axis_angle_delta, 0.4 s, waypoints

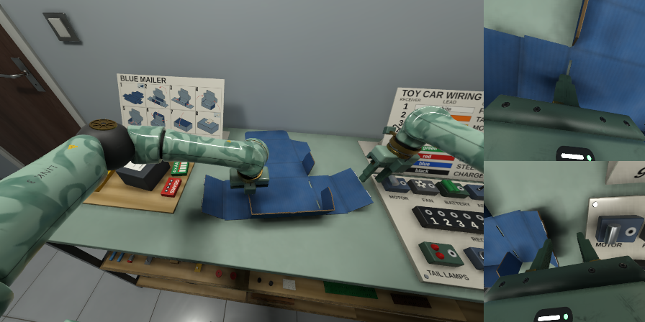R 592 -356 863, -2 11 -99, 20 -97 -11, 48. L 517 42 816, 21 4 -98, 20 -98 0, 0. Base. Head 8 46. Camera 166 12 1320, 69 10 -71, 14 -99 0

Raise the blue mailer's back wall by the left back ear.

right position: 0.4 0.2 -2.2; rotation: 0.90 -0.44 -0.03 0.8; gripper: 4.2
left position: 0.0 0.0 -1.2; rotation: -0.42 0.88 0.22 0.3; gripper: 0.4
base: 0.0 0.0 0.0
